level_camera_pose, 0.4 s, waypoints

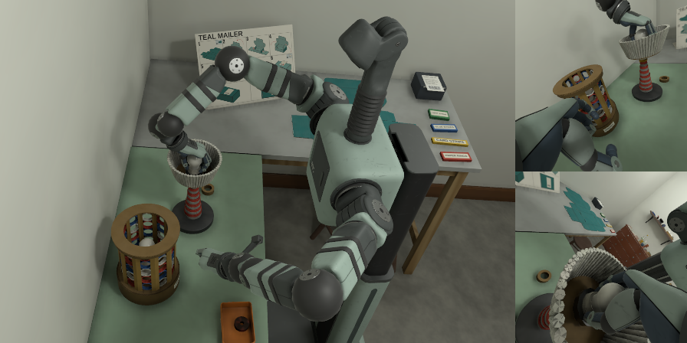R -69 1127 1133, -1 100 -1, 97 1 25, 31, tips 11 19 104, 18 62 105, 4 63 105, -10 57 102. L 21 1158 813, 16 89 42, 94 0 -35, 31, tips 13 -10 91, 13 -70 91, 5 -36 62, -8 -34 55. Base. Camera 1368, 8 70 71, 99 -11 0
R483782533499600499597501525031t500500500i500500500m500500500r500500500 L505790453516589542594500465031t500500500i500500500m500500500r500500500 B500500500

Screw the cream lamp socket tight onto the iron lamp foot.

R483782533499600499596501527030t501499500i500501500m500501500r500501500 Lt500501500r500500499
